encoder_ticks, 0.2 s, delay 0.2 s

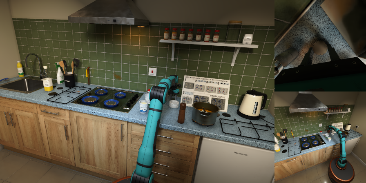R joints -14 21 77 -4 73 -156, 881 183 14, 17 -3 -98, -17 -99 0, 47. Base. Camera -705 -473 720, 76 54 -36, 59 -81 3
1893,2283,2928,2003,2873,275,47,0,0,2048

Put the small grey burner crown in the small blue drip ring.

1891,2282,2917,2001,2889,277,36,0,0,2048
